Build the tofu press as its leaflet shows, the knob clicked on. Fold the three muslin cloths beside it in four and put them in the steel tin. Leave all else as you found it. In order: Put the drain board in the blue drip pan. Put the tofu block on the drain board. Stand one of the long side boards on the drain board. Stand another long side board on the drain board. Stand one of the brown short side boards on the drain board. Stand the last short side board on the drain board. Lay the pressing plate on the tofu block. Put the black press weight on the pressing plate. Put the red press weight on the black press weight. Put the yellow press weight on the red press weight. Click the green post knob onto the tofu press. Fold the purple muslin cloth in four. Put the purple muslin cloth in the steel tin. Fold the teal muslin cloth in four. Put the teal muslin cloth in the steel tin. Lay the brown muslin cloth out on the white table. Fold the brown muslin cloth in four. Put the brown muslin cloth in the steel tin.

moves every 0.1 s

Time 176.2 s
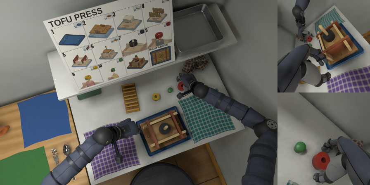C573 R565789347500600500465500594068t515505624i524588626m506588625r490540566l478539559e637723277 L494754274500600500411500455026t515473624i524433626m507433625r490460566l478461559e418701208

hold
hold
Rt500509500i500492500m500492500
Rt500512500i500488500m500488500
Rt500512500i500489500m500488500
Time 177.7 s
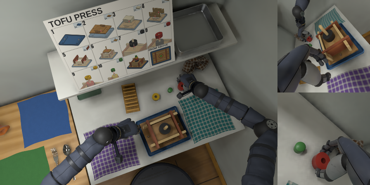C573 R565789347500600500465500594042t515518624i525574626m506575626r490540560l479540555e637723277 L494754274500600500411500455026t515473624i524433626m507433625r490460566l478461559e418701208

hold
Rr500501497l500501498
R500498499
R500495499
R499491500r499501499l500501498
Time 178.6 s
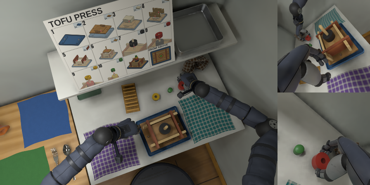C573 R565783347500600500465500594042t515517624i525574626m506575626r490542557l478542551e638721277 L494754275500600500411500455026t515473624i524433626m507433625r490460566l478461559e418701208

R496483496e502493501
R494485493e501495501
R492484492e501495501
R490483489e500494502
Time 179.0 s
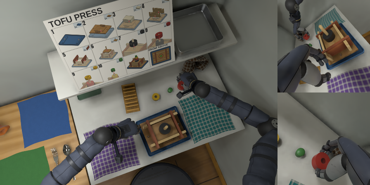C573 R562777344500600500466500594042t515517624i525574626m506575626r490542556l478542551e638718277 L494754275500600500411500455026t515473624i524433626m507433625r490460566l478461559e418701208

R488482487
R486481485
R484478484
R483477483
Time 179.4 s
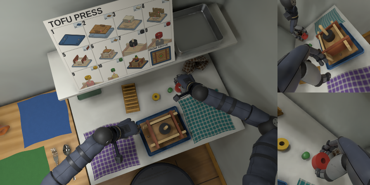C573 R557769338500600500466500594042t515517624i525574626m506575626r490542556l478542551e638716279 L494754275500600500411500455026t515473624i524433626m507433625r490460566l478461559e418701208

R482476482
R482476482
R483476482
R483476481
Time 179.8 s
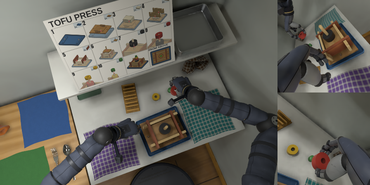C573 R549759330500600500466500594042t515517624i525574626m506575626r490542556l478542551e635714281 L494754275500600500411500455026t515473624i524433626m507433625r490460566l478461559e418701208

R482477481
R482477482
R484478481e489491507
R485479479e489490507
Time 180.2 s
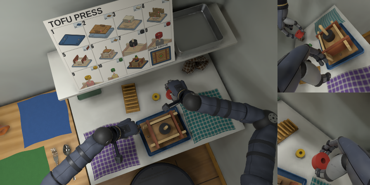C573 R542750322500600500466500594042t515517624i525574626m506575626r490542556l478542551e630711284 L494754275500600500411500455026t515473624i524433626m507433625r490460566l478461559e418701208

R487482477e489492506
R490485476
R492488474
R494491472
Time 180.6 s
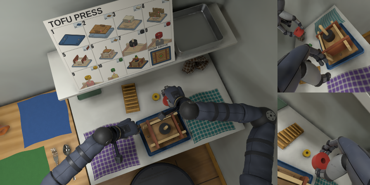C573 R537744314500600500466500594042t515517624i525574626m506575626r490542556l478542551e626709286 L494754275500600500411500455026t515473624i524433626m507433625r490460566l478461559e418701208

R495494470
R497496469
R499498469t501524494r500501500
R500499471
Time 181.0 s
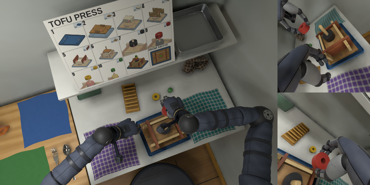C573 R536742299500600500466500594042t515517624i525574626m506575626r490542556l478542551e623709287 L494754275500600500411500455026t515473624i524433626m507433625r490460566l478461559e418701208

R500499474
R500499477e494499502
R500499479e494499502
R500499481e494500502
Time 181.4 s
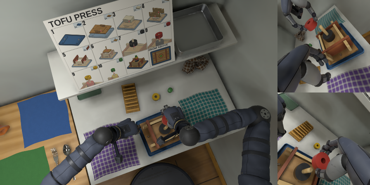C573 R536742289500600500466500594042t515518624i525574626m506575626r490543556l478542551e621710287 L494754275500600500411500455026t515473624i524433626m507433625r490460566l478461559e418701208

R500500484e494500502
R500500488e497500502
R501500491e497500501
R500502494e499501501
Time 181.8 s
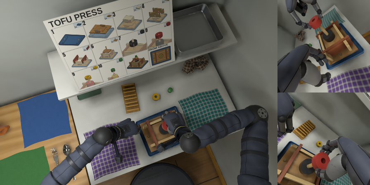C573 R536742283500600500466500594042t515518624i525574626m506575626r490543556l478542551e619710288 L494754275500600500411500455026t515473624i524433626m507433625r490460566l478461559e418701208

R500503497
R500502499
hold
hold
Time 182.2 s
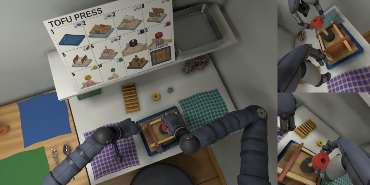C573 R536744283500600500465500594042t515518624i525574626m506575626r490543556l478542551e619710288 L494754274500600500411500455026t515473624i524433626m507433625r490460566l478461559e418701208

R500499500
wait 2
R500500499502500500500
R500501499
R499501499502500500500
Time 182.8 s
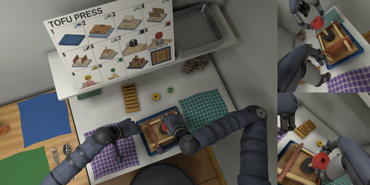C573 R536744282500600502465499594042t515518624i525574626m506575626r490543556l478542551e619711288 L494754274500600500411500455026t515473624i524433626m507433625r490460566l478461559e418701208

R500501499
R500502499
R500502500
R500502500
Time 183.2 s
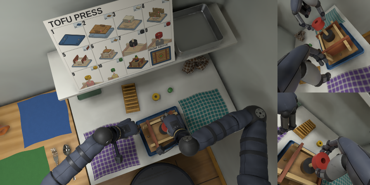C573 R536745282500600503466498594042t515518624i525574626m506575626r490543556l478542551e618711288 L494754275500600500411500455026t515473624i524433626m507433625r490460566l478461559e418701208

R500502500
R500502500
R500501500
hold
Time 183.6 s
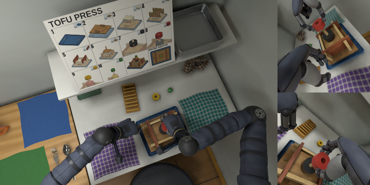C573 R536746283500600503466498594042t515518624i525574626m506575626r490543556l478542551e619712287 L494754275500600500411500455026t515473624i524433626m507433625r490460566l478461559e418701208

hold
R500501499
R500504499
R500506499
R500507500
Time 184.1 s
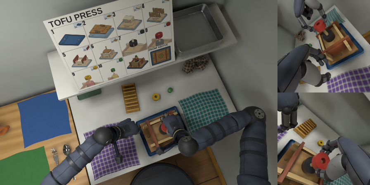C573 R536748282500600503465498594042t515518624i525574626m506575626r490543556l478542551e619713287 L494754274500600500411500455026t515473624i524433626m507433625r490460566l478461559e418701208

R500508500
R501509500
R501510500
R500510500
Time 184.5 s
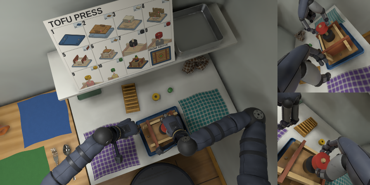C573 R536753283500600503466498594042t515518624i525574626m506575626r490543556l478542551e620716286 L494754274500600500411500455026t515473624i524433626m507433625r490460566l478461559e418701208

R500510500
R500510500
R500509499
R500507499
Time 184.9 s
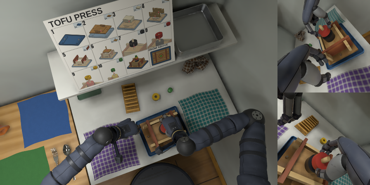C573 R536757283500600503466498594042t515518624i525574626m506575626r490543556l478542551e620718286 L494754275500600500411500455026t515473624i524433626m507433625r490460566l478461559e418701208

R500506500
R500505500
R500504500
R500503500
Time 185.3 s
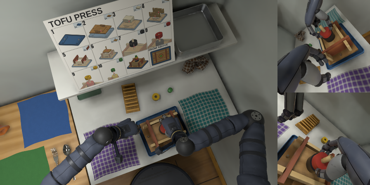C573 R536760283500600503465498594042t515518624i525574626m506575626r490543556l478542551e620720285 L494754275500600500411500455026t515473624i524433626m507433625r490460566l478461559e418701208

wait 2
Rt501517497i498491498m500490497
Rt500506499i499497499m500497499
Rt500499500i500501500m500501500
Rt500498500i500502500m500502500
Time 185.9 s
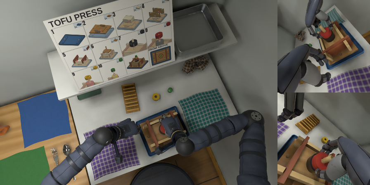C573 R536760283500600502466498594045t515516624i524575626m506577626r490543556l478542551e620720285 L494754274500600500411500455026t515473624i524433626m507433625r490460566l478461559e418701208

Rt500497500i500503500m500503500
Rt500496500i500504500m500504500
Rt500495500i500506500m500505500r500498503l501498502
Rt500498500i500504500m500503500r500497504l501497503
Rm500501499r500498506l500499504
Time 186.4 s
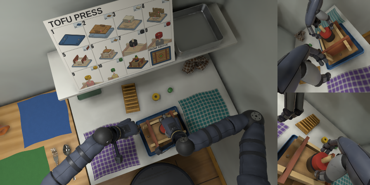C573 R536760283500600503466498594055t515511624i524581626m506582626r490541559l479540553e620720285 L494754274500600500411500455026t515473624i524433626m507433625r490460566l478461559e418701208

Rt500498500i499503499m500502499l500499503
Rr500500503
Ri500502500r500500502l500500502
Rr500500502l500500502
Rr500500502
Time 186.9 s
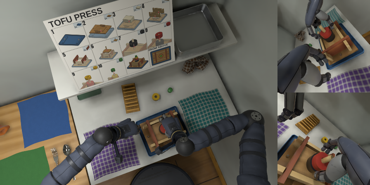C573 R536760283500600503466498594059t515510624i524584625m506584625r490540563l478539556e620720285 L494754274500600500411500455026t515473624i524433626m507433625r490460566l478461559e418701208

Rr500500502l500500502
Rr500500502
Rl501500502
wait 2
R500496500
R500492500e499494502
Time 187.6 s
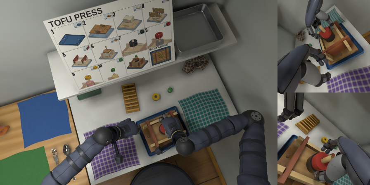C573 R536760283500600503466498594059t515509624i524584625m506584625r490540566l479539560e620720285 L494754274500600500411500455026t515473624i524433626m507433625r490460566l478461559e418701208

R500488500499500500500e500490503
R501485500
R501480500499500500500
R501477500
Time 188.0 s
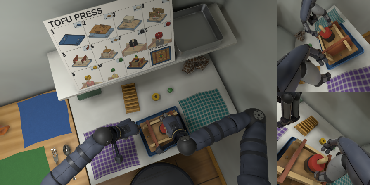C573 R536755283500600502466499594059t515509624i524584625m506584625r490540566l479539560e620716286 L494754274500600500411500455026t515473624i524433626m507433625r490460566l478461559e418701208

R500477503499500500500
R500480507
R500488517499500500500
R500497528
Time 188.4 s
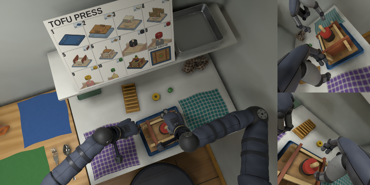C573 R536746285500600501465499594059t515509624i524584625m506584625r490540566l479539560e621711287 L494754274500600500411500455026t515473624i524433626m507433625r490460566l478461559e418701208

R500502536
R500504539e510496498
R500505539
R499506537
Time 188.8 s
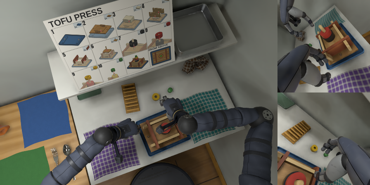C573 R536747300500600500466500594059t515509624i524584625m506584625r490540566l479539560e624710286 L494754274500600500411500455026t515473624i524433626m507433625r490460566l478461559e418702208

R498510534
R497515531
R496520527
R494524524
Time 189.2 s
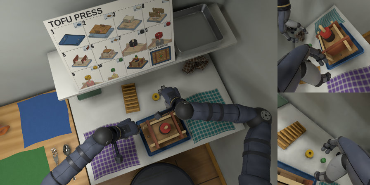C573 R534753316501600500466501594059t515509624i524584625m506584625r490540566l479539560e624713286 L494754274500600500411500455026t515473624i524433626m507433625r490460566l478461559e418702208

R492529520
R492532517e490511500
R492533514
R492532513
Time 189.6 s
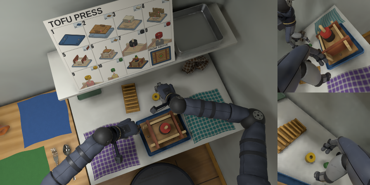C573 R531764323501600500465501594059t515509624i524584625m506584625r490540566l479539560e619718286 L494754274500600500411500455026t515473624i524433626m507433625r490460566l478461559e418701208

R492529512
R493525510
R495522508
R496519507
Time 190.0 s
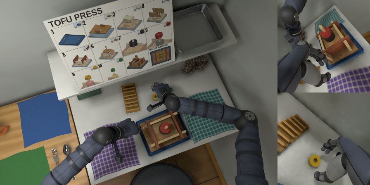C573 R528778329500600500465500594059t515509624i524584625m506584625r490540566l479539560e615723285 L494754274500600500411500455026t515473624i524433626m507433625r490460566l478461559e418701208

R497516505
R498514503
R499513501
R500513501
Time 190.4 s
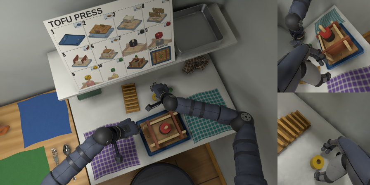C573 R527783330500600500466500594059t515509624i524584625m506584625r490540566l479539560e613726285 L494754274500600500411500455026t515473624i524433626m507433625r490460566l478461559e418701208

R500513501e498503499
R500512501e498501500
R499509500
R499507500
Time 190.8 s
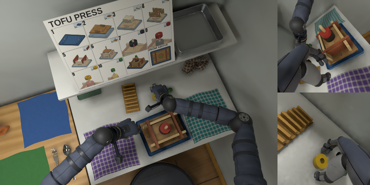C573 R527789331500600500466500594059t515509624i524584625m506584625r490540566l479539560e612728284 L494754274500600500411500455026t515473624i524433626m507433625r490460566l478461559e418701208

hold
hold
hold
Rt500509500i500492500m500492500
Rt500513500i500488500m500488500
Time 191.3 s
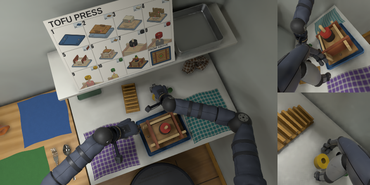C573 R527790331500600500466500594059t515510624i524584625m506584625r490540566l479539560e612728284 L494754274500600500411500455026t515473624i524433626m507433625r490460566l478461559e418701208

Rt500512500i500488500m500488500
Rt500510500i500489500m500489500
Rt500497500i500494500m500499500
Rt500502499i499498499m500499499
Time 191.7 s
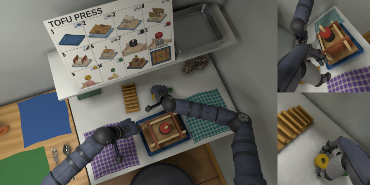C573 R527790331500600500466500594037t515519625i525571626m506572626r490540566l479539560e612728284 L494754274500600500411500455026t515473624i524433626m507433625r490460566l478461559e418701208

Rt501510498i499497499m500497499r500500497l500500498
Rt502519496i499495498m500493498
Rt501515498m500494499r500500497l501500497
Rt501515497i499492498m500492498r500500497l501500497
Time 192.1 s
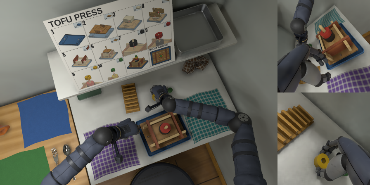C573 R527790331500600500466500594035t515521624i524571625m506572625r490540564l479539558e612728284 L494754274500600500411500455026t515473624i524433626m507433625r490460566l478461559e418701208

Rr500500497
Rt501515497r500500497l500500498
Rt501516497r500500497l500500498
Rl500500498
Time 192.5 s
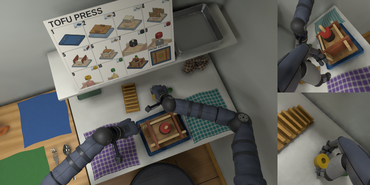C573 R527790331500600500466500594035t515521624i524571625m506571625r491540560l479539554e612728284 L494754274500600500411500455026t515473624i524433626m507433625r490460566l478461559e418701208

Ri499491498m500491497r500501497l500501498
R500498500t501517496l500501498
R500495500
R500491499r499501499l500501499
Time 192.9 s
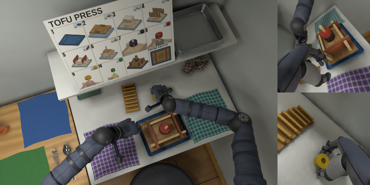C573 R527790331500600500466500594035t515521624i524570625m506571625r491541557l479540552e612728284 L494754274500600500411500455026t515473624i524433626m507433625r490460566l478461559e418701208

R500488499
R500485499
R500482499r500501499l500501499
R500480499
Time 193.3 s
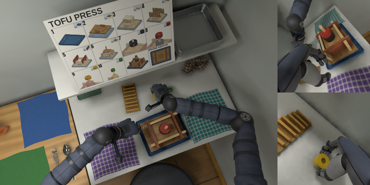C573 R527784330500600500466500594035t515521624i524570625m506571625r490542557l478541551e613726285 L494754274500600500411500455026t515473624i524433626m507433625r490460566l478461559e418701208

R501478497
R501475495
R501474493
R501473490
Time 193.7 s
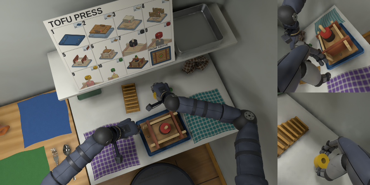C573 R527774328500600500466500594035t515521624i524570625m506571625r490542556l478542551e615722286 L494754275500600500411500455026t515473624i524433626m507433625r490460566l478461559e418701208

R502471488e506486503
R503470487e506484503
R503469486e505485503
R502469485
